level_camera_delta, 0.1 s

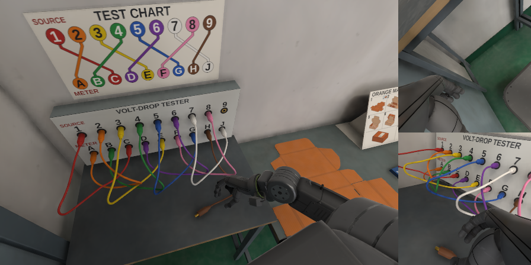R 73 573 250, -41 87 -28, -55 1 84, 29, tips 12 19 104, 20 60 105, 5 61 105, -9 34 55, -18 33 50. L -233 780 -111, 9 94 -33, 37 -34 -86, 81, tips 13 10 103, 18 -89 104, 3 -90 105, -11 -90 102, -24 -88 86. Base. Head -26 47. Camera 1573, 0 73 68, 100 0 0

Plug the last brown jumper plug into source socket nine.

R478554527503498497500t500500500i500500500r500500500l500500500 L500500500t500500500 B500500500
